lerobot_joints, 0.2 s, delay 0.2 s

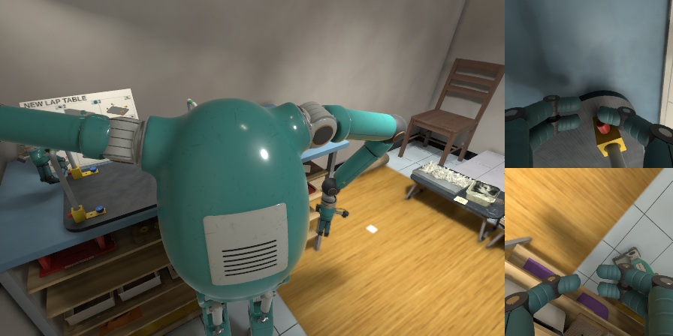R joints 23 82 -83 115 -151 37 104, 138 -413 603, -1 -1 -100, -84 54 1, 18, tips 0 -18 130, 12 17 131, -12 17 131. L joints 70 97 -86 70 -53 67 -30, 410 595 882, 7 -22 -97, 98 -14 10, 18, tips 0 18 130, 12 -17 130, -12 -17 131. Torso joints 468. Base. Camera -604 87 1466, 82 -20 -54, -25 -97 -1
{"right_j1.pos": 23.1, "right_j2.pos": 82.4, "right_j3.pos": -83.5, "right_j4.pos": 114.7, "right_j5.pos": -150.6, "right_j6.pos": 36.6, "right_j7.pos": 104.0, "right_grip.pos": 14, "right_thumb_x.pos": 0.0, "right_thumb_y.pos": -18.0, "right_thumb_z.pos": 129.7, "right_index_x.pos": 11.5, "right_index_y.pos": 16.7, "right_index_z.pos": 130.5, "right_middle_x.pos": -11.5, "right_middle_y.pos": 17.0, "right_middle_z.pos": 131.2, "left_j1.pos": 70.2, "left_j2.pos": 96.8, "left_j3.pos": -85.9, "left_j4.pos": 69.5, "left_j5.pos": -52.7, "left_j6.pos": 66.7, "left_j7.pos": -30.4, "left_grip.pos": 14, "left_thumb_x.pos": 0.0, "left_thumb_y.pos": 18.3, "left_thumb_z.pos": 129.8, "left_index_x.pos": 11.5, "left_index_y.pos": -16.8, "left_index_z.pos": 130.4, "left_middle_x.pos": -11.5, "left_middle_y.pos": -17.0, "left_middle_z.pos": 130.6, "t1.pos": 467.6, "forward.pos": 0.0, "left.pos": 0.0, "turn_left.pos": 0.0}

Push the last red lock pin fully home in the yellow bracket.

{"right_j1.pos": 23.1, "right_j2.pos": 82.4, "right_j3.pos": -83.5, "right_j4.pos": 114.7, "right_j5.pos": -150.6, "right_j6.pos": 36.6, "right_j7.pos": 104.0, "right_grip.pos": 14, "right_thumb_x.pos": 0.0, "right_thumb_y.pos": -18.4, "right_thumb_z.pos": 129.1, "right_index_x.pos": 11.5, "right_index_y.pos": 16.8, "right_index_z.pos": 130.4, "right_middle_x.pos": -11.5, "right_middle_y.pos": 17.4, "right_middle_z.pos": 131.1, "left_j1.pos": 70.6, "left_j2.pos": 95.8, "left_j3.pos": -85.7, "left_j4.pos": 67.4, "left_j5.pos": -52.8, "left_j6.pos": 67.8, "left_j7.pos": -31.0, "left_grip.pos": 15, "left_thumb_x.pos": 0.0, "left_thumb_y.pos": 18.1, "left_thumb_z.pos": 130.1, "left_index_x.pos": 11.5, "left_index_y.pos": -16.5, "left_index_z.pos": 130.8, "left_middle_x.pos": -11.5, "left_middle_y.pos": -17.8, "left_middle_z.pos": 130.4, "t1.pos": 467.6, "forward.pos": -0.1, "left.pos": 0.0, "turn_left.pos": 0.0}
